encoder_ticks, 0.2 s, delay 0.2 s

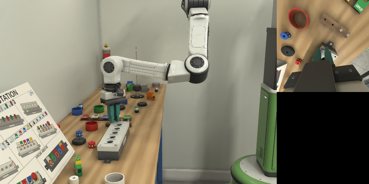R joints -95 43 93 105 137 98 -139, 682 303 66, 0 0 -100, -75 -67 0, 16. Torso joints 540. Base. Camera 435 1451 459, 12 -97 -23, -99 -12 -3
962,2537,3109,3241,3601,3168,468,16,540,0,0,2048

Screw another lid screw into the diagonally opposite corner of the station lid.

974,2477,3049,3232,3654,3208,231,0,540,0,0,2048
